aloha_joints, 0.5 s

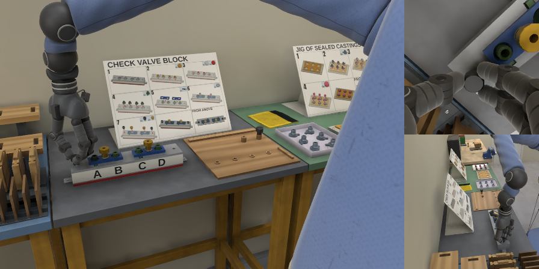R joints 111 -3 -118 77 -66 26 -29, 820 190 81, 1 0 -100, -94 -35 -1, 14, tips 0 -19 176, 15 16 177, -15 19 177. Torso joints 639. Camera -52 579 520, 65 -65 -39, -71 -70 0
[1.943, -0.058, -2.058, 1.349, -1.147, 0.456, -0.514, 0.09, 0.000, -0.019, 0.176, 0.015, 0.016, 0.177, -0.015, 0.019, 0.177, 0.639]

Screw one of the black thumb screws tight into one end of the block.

[1.842, -0.023, -1.891, 1.314, -1.321, 0.335, 0.431, 0.00, 0.000, -0.008, 0.172, 0.015, 0.010, 0.175, -0.015, 0.012, 0.175, 0.639]
